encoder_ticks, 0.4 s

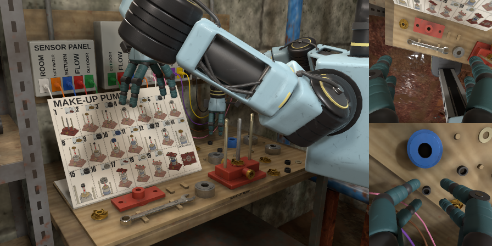R joints 103 30 -124 62 -65 72 84, 598 -253 75, 0 1 -100, -50 87 1, 29, tips 18 -23 131, 19 22 131, -19 22 131, -19 -23 131. L joints 136 48 -115 97 -60 98 -46, 455 232 307, 0 0 -100, 0 -100 0, 112, tips 19 66 131, 19 -66 131, -19 -66 131, -19 66 131. Torso joints 646. Base. Camera -110 757 464, 63 -73 -28, -76 -65 0
3225,2390,636,2748,1304,2866,3006,29,18,-23,131,19,22,131,-19,22,131,-19,-23,131,3596,2595,744,3146,1369,3164,1525,112,19,66,131,19,-66,131,-19,-66,131,-19,66,131,646,0,0,2048

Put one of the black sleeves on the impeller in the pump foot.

3201,2362,633,2690,1311,2873,3052,29,18,-23,131,19,23,131,-19,22,131,-19,-23,131,3596,2595,744,3146,1369,3164,1525,112,19,66,131,19,-66,131,-19,-66,131,-19,66,131,646,0,0,2048
